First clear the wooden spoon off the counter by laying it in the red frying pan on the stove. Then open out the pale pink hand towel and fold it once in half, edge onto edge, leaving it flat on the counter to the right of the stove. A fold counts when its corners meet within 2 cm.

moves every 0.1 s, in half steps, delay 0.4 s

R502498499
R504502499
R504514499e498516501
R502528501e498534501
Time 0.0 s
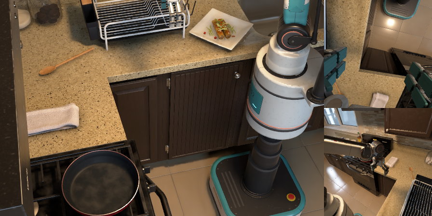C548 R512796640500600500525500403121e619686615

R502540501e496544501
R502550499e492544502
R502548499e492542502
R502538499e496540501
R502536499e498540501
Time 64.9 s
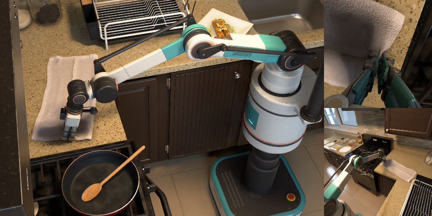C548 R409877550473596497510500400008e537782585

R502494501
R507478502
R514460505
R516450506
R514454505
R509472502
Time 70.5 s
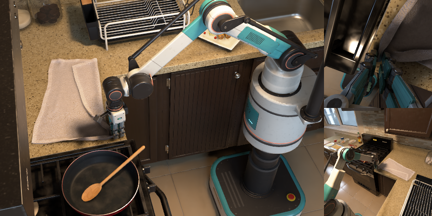C548 R458878555500600500456500590017e553753586

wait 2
R509492485
R515482471498498501500
R516460475
R511440493
R495430526501504502500
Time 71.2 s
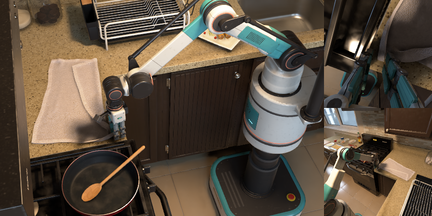C548 R459878555500600500456500590029e554752586

R478430558499508504500
R463450586498508507500
R451472606498510509503
R447482613501510510500
R448482611501510510500
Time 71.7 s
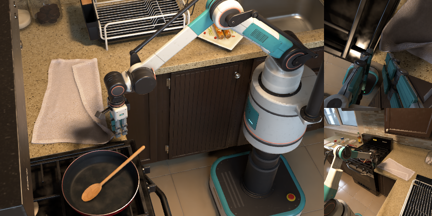C548 R460864554499600500457500590029e560744589

R450482610501510510500
R448482611501510510500
R448486611498508509500
R447492611499508511500
R447498611501510510500
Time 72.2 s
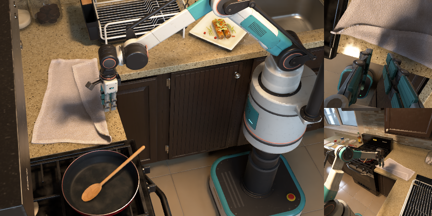C548 R446857583491600499465498594032e558743601

R448502609499510511500
R447506607497510511500
R448510609497510511500
R447516607497510511500
R447520605497510511500
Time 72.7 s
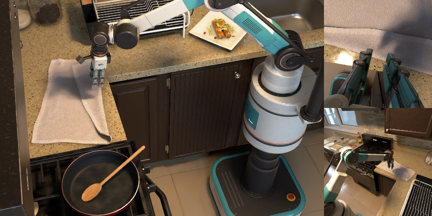C548 R433855610483599499473496596032e554747611

R447522605497512511500
R449524604497510511500
R450524600497510513500
R454520591497510511500
R464514567498506509500
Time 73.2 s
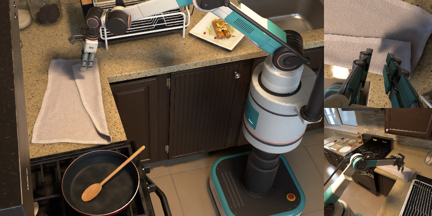C548 R416860643473596497484498599032e545761628

R478510543500504506500
R491502519
hold
R501496498
hold
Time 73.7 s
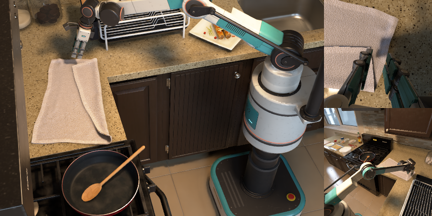C548 R404866666466594496491501600032e540776637

hold
hold
R503496495
R502496493
R503496495
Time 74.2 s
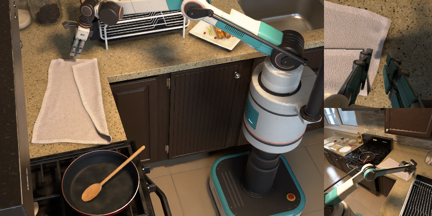C548 R403867669464593497492500600032e539778639

hold
hold
R498502476499484504500
R492510454498466509500
R490518447498460509500
R494526452498462509500
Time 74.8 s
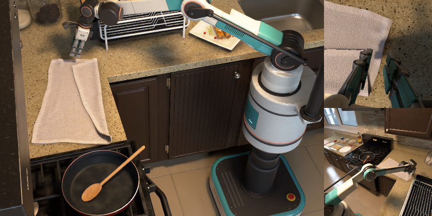C548 R403867669464593497492500600032e539778638

R496532468499476504500
R500532484499492502497
R502518493
R505502495500500500492
hold
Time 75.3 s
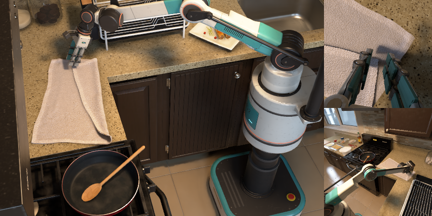C548 R400873657461591484463500593032e537781637

R503498495500500500495
R503498495
R505498495500500500491
R503498495500500500491
R501496498
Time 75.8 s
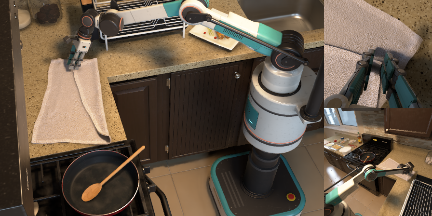C548 R400876656461591484462500592020e537782637

R502496499500500500495
hold
hold
hold
hold
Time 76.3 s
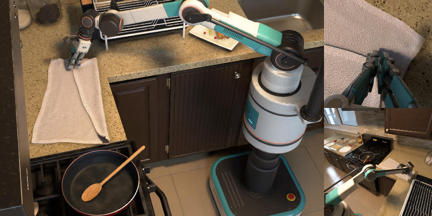C548 R401876655461591484462500593008e537782637

R504492499
R510476499
R516458500
R519450501
R517454502
R510472499
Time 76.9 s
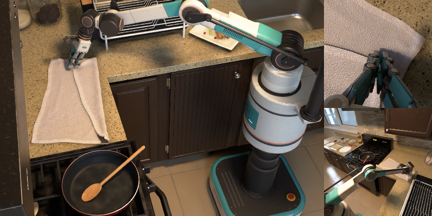C548 R401876655461591484462500592004e537782637

hold
hold
hold
R504496499
hold
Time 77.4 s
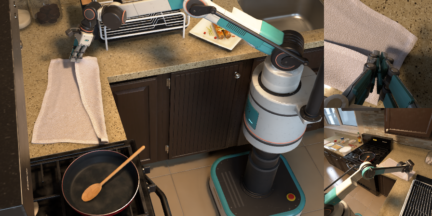C548 R404866656461591484462500592004e540773636

R504496499
R504496501
hold
hold
hold
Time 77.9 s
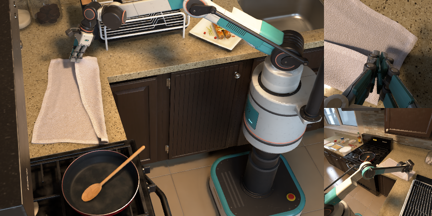C548 R404866656461591484462500592004e540773636

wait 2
R515490500508486498500
R528482503517468495500
R536476505525456491500
R541474506527450491500
R541474508529448490500
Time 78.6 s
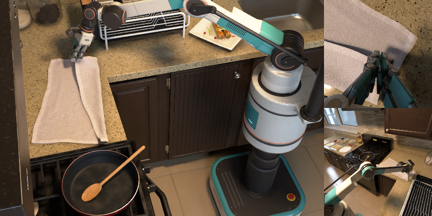C548 R405866656462591484461500592004e541773636

R544474509530446490500
R543476507530446490500
R543478507528446488500
R544484509525444491500
R546490509521442492500
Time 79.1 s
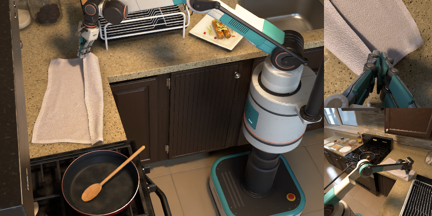C548 R416860659476597493421484560004e544765634

R548494508517442495500
R546498509514440496500
R548502510512440497500
R548506510512440497500
R548510508511440495500
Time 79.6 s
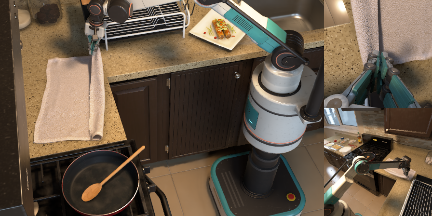C548 R427857661483598504402482512004e548757632

R547510506511438495500
R546512509512438497500
R546516509512440497500
R548524510514440492500
R551532512517442487500
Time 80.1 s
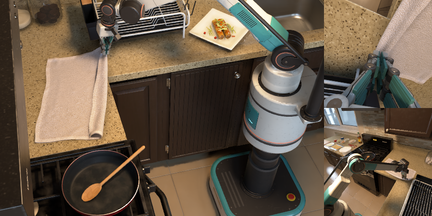C548 R439860664483598505411487456004e555749632

R551538513517442487500
R549542512517444487500
R540536510515452488500
R529526507512464491500
R518512504507480494500
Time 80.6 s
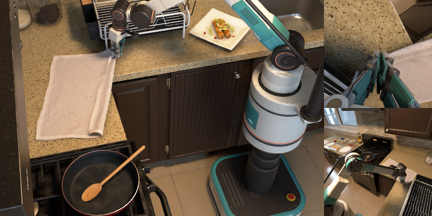C548 R452867667486599509449500414004e558745633

hold
hold
hold
hold
hold
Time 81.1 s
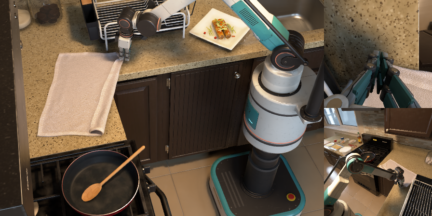C548 R460875669490598514481512403004e558746633

R515508496
R527514493500500500512
R521506494
R508496498500498500524
R502492499
R501490498500500500500
R501492498
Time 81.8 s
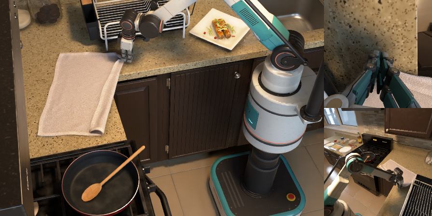C548 R463877668490598514480512403007e558746633

hold
hold
hold
hold
R507492517
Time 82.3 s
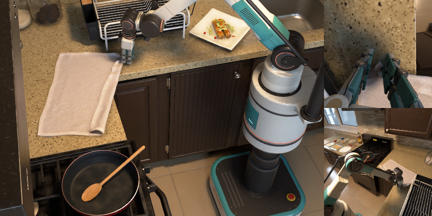C548 R463876668490598514481512403028e559745633

R511482532
R510458529
R504436509
R496426470499498502500
R487432433497498503503
R477452405495498503500
R473472389493498504500
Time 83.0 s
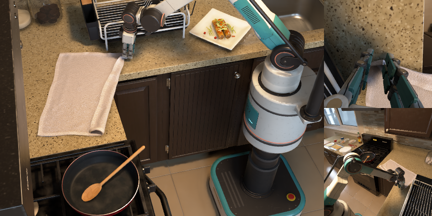C548 R464870674490598514481512403028e561743635

R471482383493496504500
R471482383493496504500
R471484383491498504500
R471488383491498504500
R469494384491496506503
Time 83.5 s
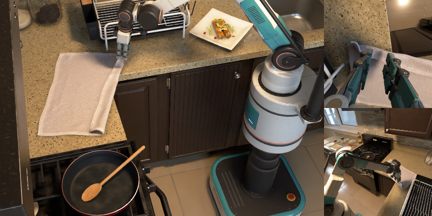C548 R458858652487599510483507402031e567736626

R469498384493496506500
R469504384495496503500
R468508384
R466514387500498500500
R467520389
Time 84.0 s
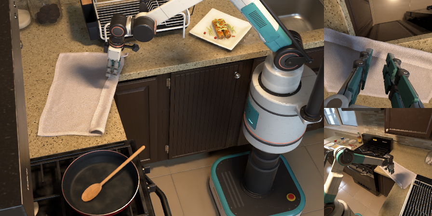C548 R449855620483599502485500401032e565736616

R467524391500496500500
R470524392
R471526396501498502500
R471524406501498502500
R479516429
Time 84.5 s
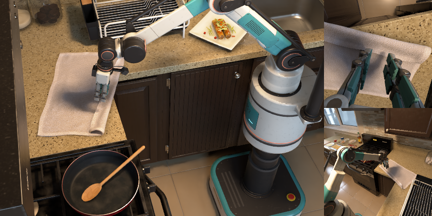C548 R440860588483599502488499401034e557744603

R487510452500498500500
R494502479
R499498496
hold
hold
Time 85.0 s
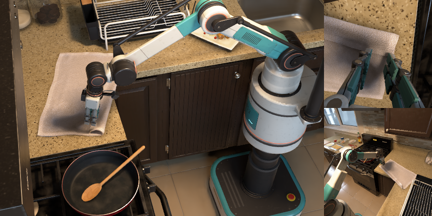C548 R432866563483598502490501401034e550756591

hold
hold
R501498504
R500498506
hold
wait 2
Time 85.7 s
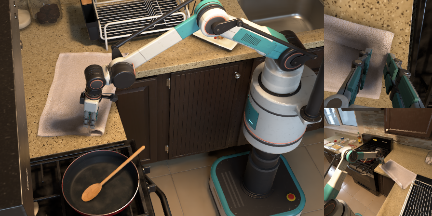C548 R431867562483598502490501400034e549758589

R502498499496514499500
R501500498493532496500
R501502498492544492500
R501502496490552492500
R503502495490556492500
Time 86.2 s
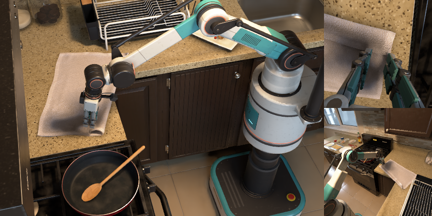C548 R431867562483598502490501400034e549758589

R505502495489556490500
R503502495487554491500
R501502498487554491500
R501502498489556490500
R501504496489556490500
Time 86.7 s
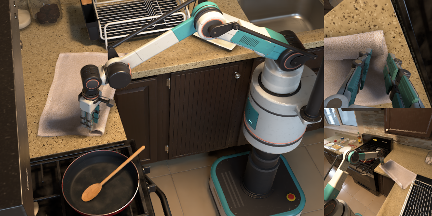C548 R431868561489599500450495414034e546761589

R501504496490556492500
R501502498488556493500
R503502497487556491500
R501504498489554490500
R501508496492546494500
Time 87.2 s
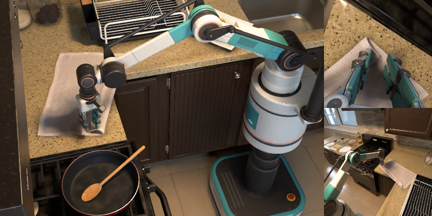C548 R431870559497600493412494452034e543765590

R503512495493534496500
R503522495495518497500
R501528498498506499494
R502520499
R504504501500500500490
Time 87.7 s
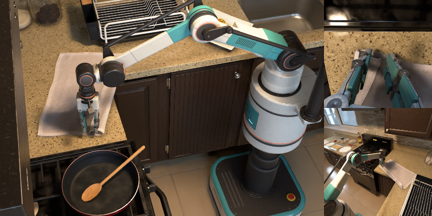C548 R431872558498599484400499505034e542767592

R506498500
R506500500501498502494
hold
R504498501500500500491
R504498501500500500491
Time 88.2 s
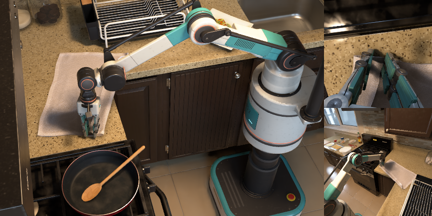C548 R431877557498598482401500510024e541769592

hold
R502498501500500500495
hold
hold
hold
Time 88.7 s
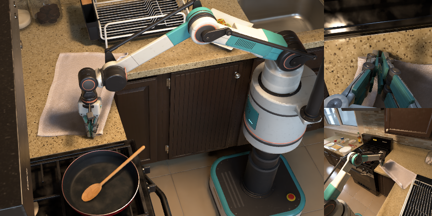C548 R432878557498598483400500510007e542768592

hold
R502494501
R509478502
R516462500
R519456501
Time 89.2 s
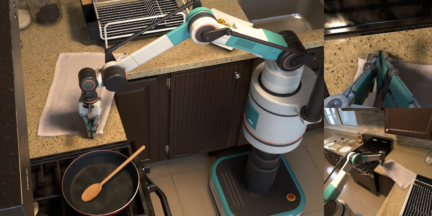C548 R432878557498599483400500510004e541768592

R517460502
R509476502
hold
hold
hold
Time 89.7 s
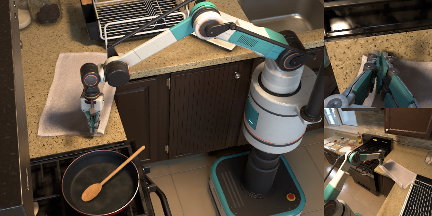C548 R436869557498598483400500510004e545761592

R502496501
R506496500501500502500
R520496499509500512500
R536494497518498522500
R559498495518496522500
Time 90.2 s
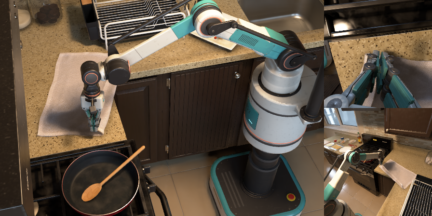C548 R436869557498598483400500510004e546761592

R573506493512494515500
R571520496508494500500
R562530498507496486500
R547532498507496478500
R534528497508496475500
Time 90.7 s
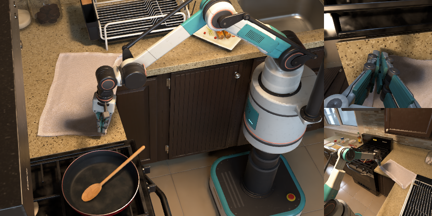C548 R446869556485599493401485507004e554751590

R520516499
R509502502500500494500
hold
hold
hold
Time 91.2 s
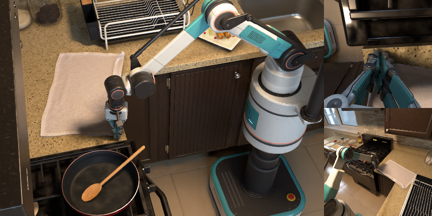C548 R459877554498600500400498503004e555750586

hold
R501498502
hold
hold
hold
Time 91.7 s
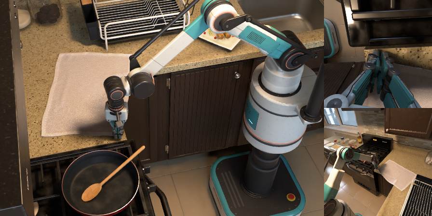C548 R459877554500600500400500503004e554751586

R502506499
R500512500501500498511
hold
R501496502500498500520
hold
R502494501
hold
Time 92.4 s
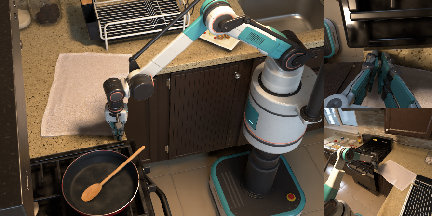C548 R459879554500600500400500503014e553753586

hold
hold
hold
hold
hold
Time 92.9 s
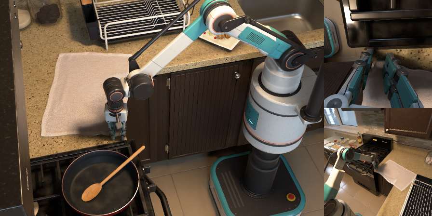C548 R459878554500600500400500502028e554752586

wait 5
R505470505
R512440513500498500500
R517422541501488502500
R514422571502476506503
R508442601502464508500
R503466621504454509500
R502478626504450509500
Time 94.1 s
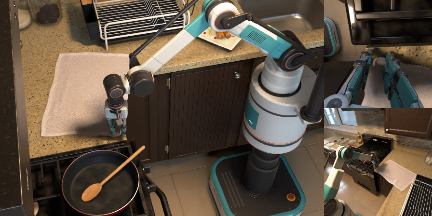C548 R460872555500600500400500502028e557748587

R502480626504450509500
R504482625505452511500
R504486627507452511503
R503492628506452509500
R502498626506450509500
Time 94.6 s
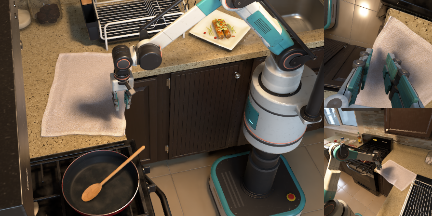C548 R462859582493600501406494466031e567735600

R504504625508450506500
R504508625509452504500
R503514623509454504500
R505520623509454504500
R505524623509452504500
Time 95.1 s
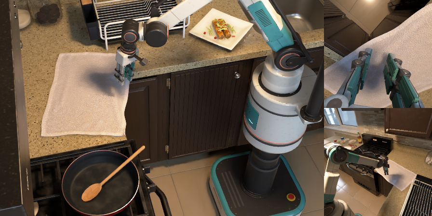C548 R463856617483599500433488427034e572731614

R505524621509454504500
R503524615509456504500
R503522607509458504500
R505516581509468502500
R506510554507478502500
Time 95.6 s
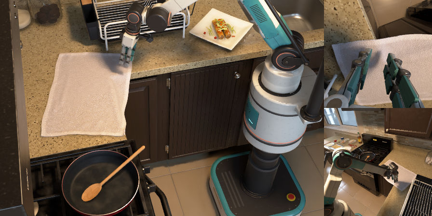C548 R464862652480598499472493404034e570734628

R503502526504488501500
hold
hold
hold
hold
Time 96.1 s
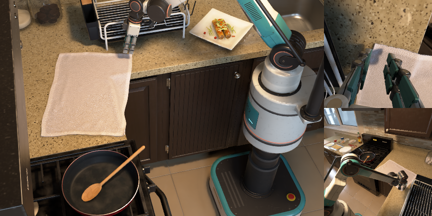C548 R465868677478597498506499400034e567740640

hold
R503496497
R504496493
hold
hold
hold
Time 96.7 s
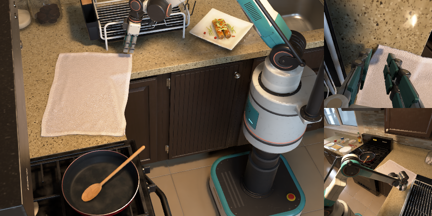C548 R464868678478598498508500400034e567740641

R494510500501506502500
R487524499499512504500
R487530497499510504500
R493528498501506502500
R499526498
R502524499500500500495
